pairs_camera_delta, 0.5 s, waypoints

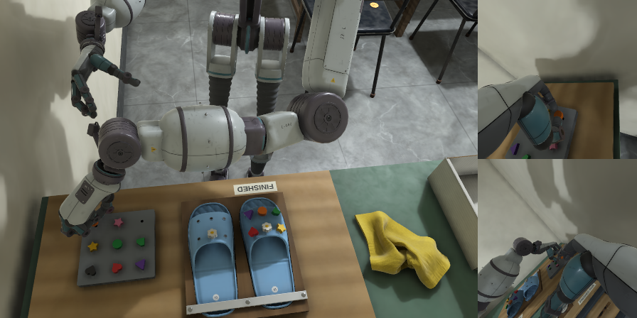R -330 -170 962, 74 66 -11, -61 59 -54, 119, tips 21 -14 152, 30 130 154, 6 130 155. L -343 153 868, -6 58 81, 64 -60 48, 6, tips 24 -38 133, 27 -74 135, 9 -55 79. Base. Camera 875, 4 -56 -83

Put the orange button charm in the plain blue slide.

R: position x=+0 y=+0 z=+0 thumb thumb_x=+0 thumb_y=+0 thumb_z=+0 index index_x=+0 index_y=+0 index_z=+0 | L: position x=+86 y=-28 z=-34 rotation rx=-2.0 ry=+0.9 rz=-0.7 grip=-6 thumb thumb_x=+0 thumb_y=-6 thumb_z=-2 index index_x=+1 index_y=+4 index_z=-2 middle middle_x=+0 middle_y=-1 middle_z=+0 | base forward=+0 left=+0 turn_left=+0.0
